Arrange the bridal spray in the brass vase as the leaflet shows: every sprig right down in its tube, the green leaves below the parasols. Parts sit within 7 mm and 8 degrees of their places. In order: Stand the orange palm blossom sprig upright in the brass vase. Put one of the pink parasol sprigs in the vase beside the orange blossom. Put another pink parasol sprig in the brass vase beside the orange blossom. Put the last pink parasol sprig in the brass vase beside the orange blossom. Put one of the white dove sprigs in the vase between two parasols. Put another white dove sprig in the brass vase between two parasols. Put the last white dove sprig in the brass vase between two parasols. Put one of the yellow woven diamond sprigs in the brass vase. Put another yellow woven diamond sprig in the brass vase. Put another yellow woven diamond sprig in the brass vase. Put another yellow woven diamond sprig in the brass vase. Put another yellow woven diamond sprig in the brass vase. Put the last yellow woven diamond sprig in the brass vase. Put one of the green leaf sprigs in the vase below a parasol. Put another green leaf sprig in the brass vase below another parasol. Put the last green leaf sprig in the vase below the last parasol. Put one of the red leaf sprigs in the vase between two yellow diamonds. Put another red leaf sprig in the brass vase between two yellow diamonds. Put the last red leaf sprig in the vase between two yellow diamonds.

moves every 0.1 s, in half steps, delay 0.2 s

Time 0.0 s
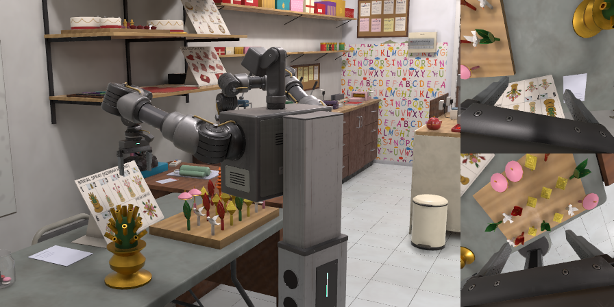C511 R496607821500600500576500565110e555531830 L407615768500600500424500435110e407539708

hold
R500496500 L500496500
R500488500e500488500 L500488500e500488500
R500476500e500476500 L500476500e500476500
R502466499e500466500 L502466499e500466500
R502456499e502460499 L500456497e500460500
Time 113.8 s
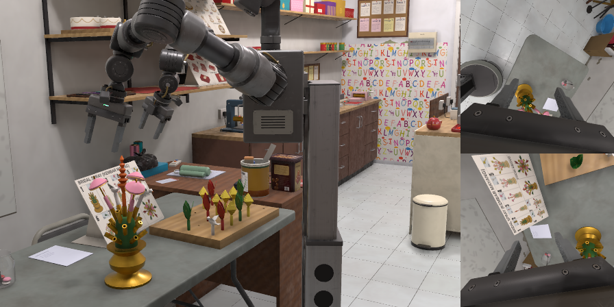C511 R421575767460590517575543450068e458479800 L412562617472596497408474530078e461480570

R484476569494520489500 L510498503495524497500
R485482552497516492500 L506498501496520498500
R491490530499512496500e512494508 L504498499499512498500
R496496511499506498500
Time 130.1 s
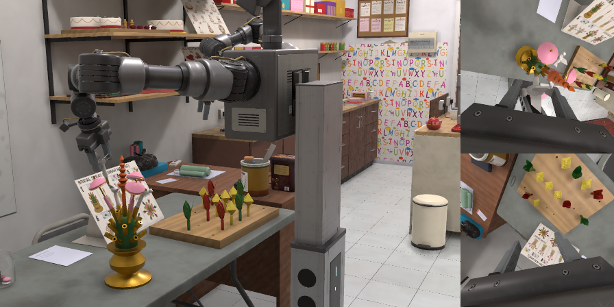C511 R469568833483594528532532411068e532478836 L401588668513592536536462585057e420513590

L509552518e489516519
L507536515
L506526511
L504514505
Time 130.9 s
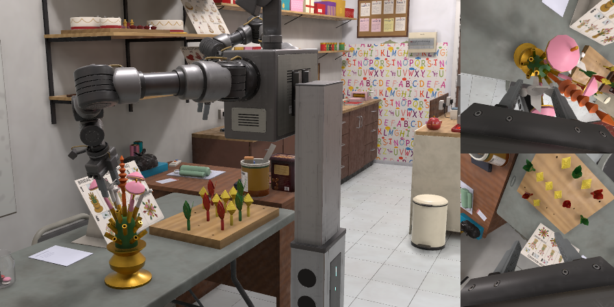C511 R469568833483594528532532411068e531478836 L404607673514592536534462586057e417520595

L500500503
L499504506
L499508506
L501510504
L501508504
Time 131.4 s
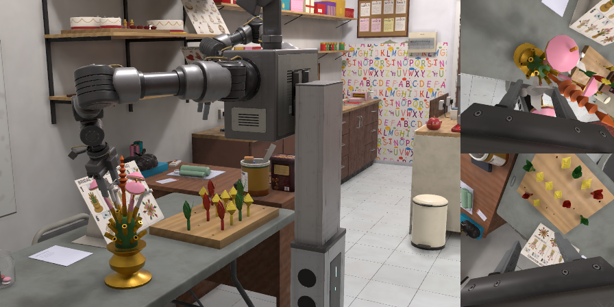C511 R469568833483594528532532411068e531478836 L404607673514592536534462586057e416521595

L501508504
L502510503
L502510503
L502510503
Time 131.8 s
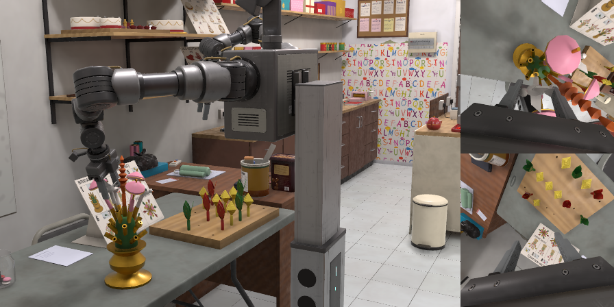C511 R469568833483594528532532411068e531478836 L404609674514592536534462586057e416521596

L501510504
L501510504
L501510504
L502510503
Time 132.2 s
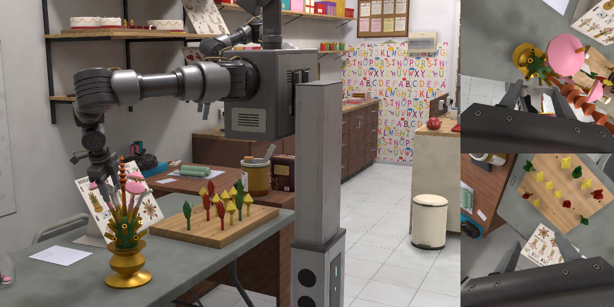C511 R469568833483594528532532411068e531478836 L405612675514592536534462586057e415523597

L502510503
L501510504
L501510504
L502508503
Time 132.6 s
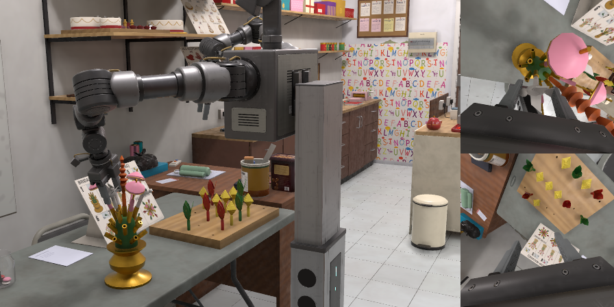C511 R469568833483594528532532411068e531478836 L405614676514592536534462586057e415524598

L502508503
L502510503
L501510504
L501508504
